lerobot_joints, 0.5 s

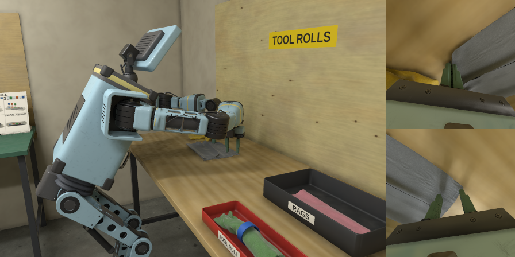R joints 111 22 -81 77 79 -92 8, 596 -116 26, 1 0 -100, 72 -70 0, 41. L joints 111 19 -83 73 79 -91 5, 603 109 13, 1 1 -100, -74 -67 -1, 2. Torso joints 347. Base. Camera -137 -1403 501, 37 90 -24, 92 -38 -2
{"right_j1.pos": 110.8, "right_j2.pos": 21.7, "right_j3.pos": -80.9, "right_j4.pos": 76.7, "right_j5.pos": 79.1, "right_j6.pos": -92.2, "right_j7.pos": 8.2, "right_grip.pos": 38, "left_j1.pos": 110.8, "left_j2.pos": 19.5, "left_j3.pos": -82.8, "left_j4.pos": 73.2, "left_j5.pos": 78.9, "left_j6.pos": -90.7, "left_j7.pos": 5.0, "left_grip.pos": 2, "t1.pos": 346.7, "forward.pos": 0.0, "left.pos": 0.0, "turn_left.pos": 0.0}

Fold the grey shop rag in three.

{"right_j1.pos": 110.5, "right_j2.pos": 20.4, "right_j3.pos": -81.1, "right_j4.pos": 74.0, "right_j5.pos": 78.8, "right_j6.pos": -91.6, "right_j7.pos": 6.9, "right_grip.pos": 38, "left_j1.pos": 110.5, "left_j2.pos": 19.4, "left_j3.pos": -83.0, "left_j4.pos": 72.8, "left_j5.pos": 78.7, "left_j6.pos": -90.4, "left_j7.pos": 4.9, "left_grip.pos": 3, "t1.pos": 346.6, "forward.pos": 0.0, "left.pos": -0.2, "turn_left.pos": 0.0}
